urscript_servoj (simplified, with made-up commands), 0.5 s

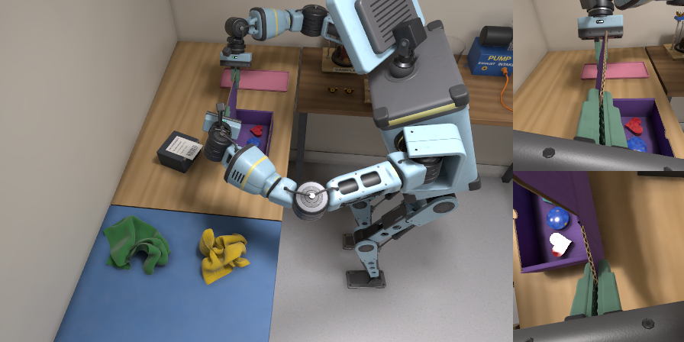R joints 115 37 -80 66 -70 83 -56, 631 -206 171, 5 49 -87, 100 -8 1, 2. L joints 107 26 -70 63 -38 61 -86, 636 23 264, 1 -97 -25, -95 7 -30, 2. Torso joints 423. Base. Camera 448 1000 1207, 6 -61 -79, -100 -6 -3
right: servoj([2.0081, 0.6459, -1.3909, 1.1601, -1.2217, 1.4420, -0.9754])
right: rq_move(249)
left: servoj([1.8610, 0.4508, -1.2154, 1.0986, -0.6679, 1.0566, -1.4954])
left: rq_move(250)
set_torso([0.423])
set_base([0.000, 0.000, 0.0000])

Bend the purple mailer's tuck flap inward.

right: servoj([2.0068, 0.6485, -1.3901, 1.1634, -1.2185, 1.4435, -0.9745])
right: rq_move(255)
left: servoj([1.7702, 0.5395, -1.1620, 1.3131, -0.7470, 0.8720, -1.7870])
left: rq_move(255)
